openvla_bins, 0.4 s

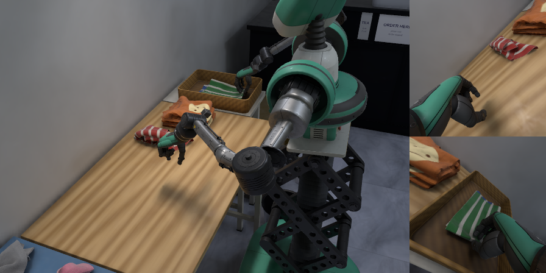R 190 -226 2036, 3 83 55, -91 -20 35, 8, tips 15 37 123, 20 59 125, 4 60 125, -12 60 121, -28 60 109. L -109 80 1445, 3 84 55, 84 28 -47, 19, tips 15 -23 124, 15 -70 126, 7 -43 74, -10 -40 66, -22 -39 60. Base. Camera 978, -3 -84 -55

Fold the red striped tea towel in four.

130 122 123 128 128 128 60 128 125 127 128 131 128 128 132 127 128 130 128 128 132 128 128 128 128 128 128 128 51 128 128 128 128 128 128 128 128 128 128 128 128 128 128 128 128 128 128
